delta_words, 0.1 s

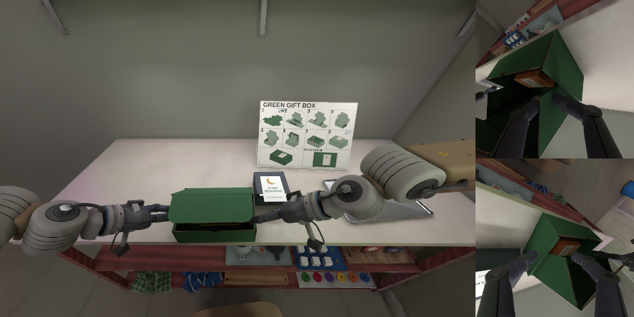R 67 410 233, -63 74 26, -74 -46 -49, 54, tips 0 -36 146, 0 35 147. L -179 415 257, 53 65 54, -82 26 50, 0, tips 0 5 144, 0 -9 147. Base. Head -6 40. Camera 1323, 0 64 76, 100 0 0

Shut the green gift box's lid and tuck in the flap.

R right 28 up 21 near 3 tipnear 12 cw 5 tipleft 2 close 1t500500500i500500500 L right 1 down 1 cw 1t500484492i500537474 B500500500
